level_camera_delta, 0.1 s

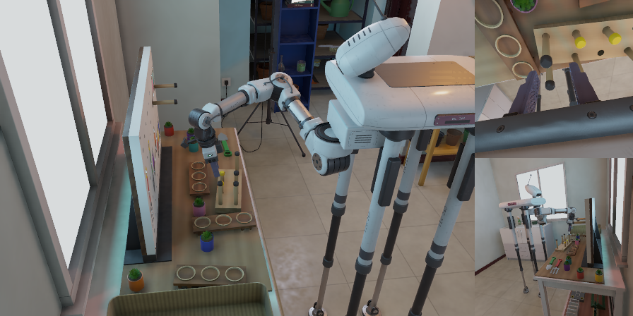R -76 924 1320, 22 98 4, -12 -1 99, 42. Base. Camera 1116, 0 55 83, 100 0 0

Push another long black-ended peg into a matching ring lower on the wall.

R503508489501500490500 B500500500
